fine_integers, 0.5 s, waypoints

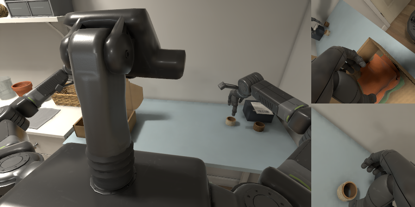R 687 -323 99, 7 0 -100, 100 0 7, 72, tips 15 4 125, 21 90 126, 3 90 125, -13 91 122, -28 92 108. L 522 308 131, 14 0 -99, 18 98 2, 60, tips 15 -9 124, 21 -84 125, 4 -84 125, -12 -84 122, -27 -87 109. Base. Camera -105 -104 567, 84 19 -50, 19 -98 -4
68693,-32320,9866,21844,21869,762,7161,1489,368,12477,2111,9034,12554,347,9025,12502,-1254,9088,12156,-2794,9212,10822,52205,30816,13135,2705,29925,183,5969,1518,-924,12424,2117,-8392,12531,369,-8395,12513,-1248,-8448,12192,-2736,-8690,10890,0,0,0

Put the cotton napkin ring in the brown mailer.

68336,-33155,2917,21845,21869,760,7170,1496,373,12479,2109,8944,12553,400,8885,12503,-1252,8941,12157,-2790,9075,10878,52208,30822,13134,2705,29925,185,5990,1530,-875,12389,2114,-8365,12532,364,-8410,12513,-1257,-8400,12180,-2730,-8709,10885,0,-1,-2
